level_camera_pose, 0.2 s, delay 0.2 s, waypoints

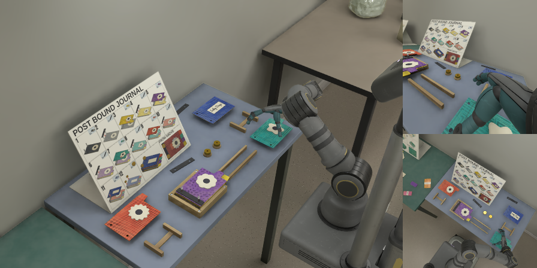R 266 1198 1456, -33 79 -52, -89 -7 45, 81, tips 13 -23 96, 18 101 97, 3 102 98. Base. Camera 1264, 2 64 76, 100 -4 0
R566800614467579448411493545081t500500500i500500500m500500500 B500500500

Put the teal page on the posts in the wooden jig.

R577806626457575450419492558081t500501500i500501500 B500499500
